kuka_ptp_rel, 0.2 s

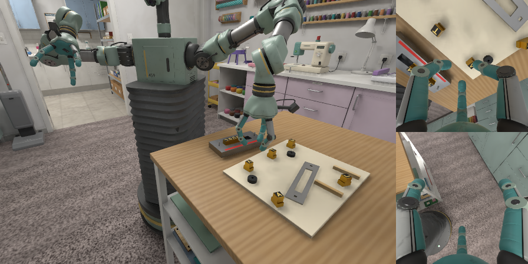R joints 87 63 -46 141 -127 109 -48, 419 -220 1070, 61 30 -73, 10 -95 -31, 142, tips 0 -82 147, 71 41 147, -71 41 147. L joints -24 122 -2 106 -83 65 39, 389 492 878, 1 -1 -100, 74 67 0, 48, tips 0 32 147, 27 -16 147, -28 -16 147. Torso joints 272. Base. Camera 946 503 1166, -85 -31 -43, -34 94 -1

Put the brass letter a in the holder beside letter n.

R: PTP_REL {A1 0.05, A2 -0.04, A3 -0.01, A4 0.03, A5 -0.01, A6 0.05, A7 0.04}
L: PTP_REL {A1 -10.13, A2 2.24, A3 7.37, A4 -12.45, A5 4.93, A6 2.62, A7 -10.60}
L: GRIP(48.2)
